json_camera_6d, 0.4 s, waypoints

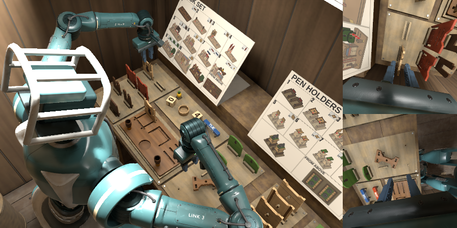R 63 172 1161, 0 60 80, -78 50 -37, 36. L -107 -255 1531, 1 59 80, -81 48 -34, 24. Base. Camera 1191, -1 -60 -80
{"right": {"position": [0.063, 0.172, 1.161], "rotation": [0.627, 0.622, -0.469, -0.779, 0.504, -0.374], "gripper": 0.036}, "left": {"position": [-0.107, -0.255, 1.531], "rotation": [0.588, 0.648, -0.483, -0.809, 0.477, -0.344], "gripper": 0.024}, "base": [0.000, 0.000, 0.000]}

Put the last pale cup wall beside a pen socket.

{"right": {"position": [0.063, 0.170, 1.161], "rotation": [0.627, 0.622, -0.469, -0.779, 0.504, -0.374], "gripper": 0.036}, "left": {"position": [-0.109, -0.234, 1.560], "rotation": [0.586, 0.652, -0.481, -0.810, 0.475, -0.343], "gripper": 0.024}, "base": [-0.001, 0.000, 0.000]}
